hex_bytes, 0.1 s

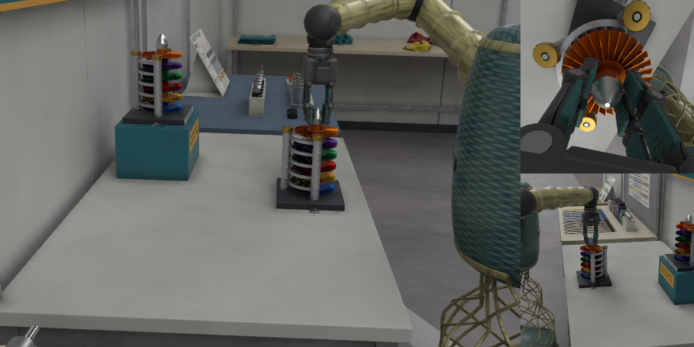R 155 360 1641, 1 100 1, 100 -1 9, 31. Base. Camera 579, 1 30 95, 100 -3 0

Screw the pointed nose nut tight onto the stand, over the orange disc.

8008008007FC802A81D34800800800
